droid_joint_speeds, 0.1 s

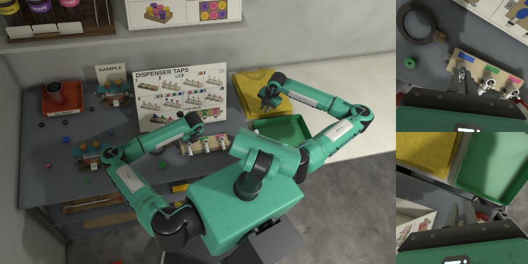R joints 68 85 -75 116 -94 85 -77, 451 -479 167, -1 1 -100, -95 -30 0, 17. L joints 69 11 -87 101 -115 91 89, 487 -71 90, 9 -3 -100, 0 -100 3, 13. Torso joints 727. Base. Camera -152 389 1453, 42 -33 -85, -48 -87 10

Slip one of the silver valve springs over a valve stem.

[0.00, 0.00, 0.00, 0.00, 0.00, 0.00, 0.00, 0.85, -0.03, -0.01, -0.03, -0.04, -0.04, -0.03, -0.01, 0.91, 0.000, 0.000, 0.000, 0.00]
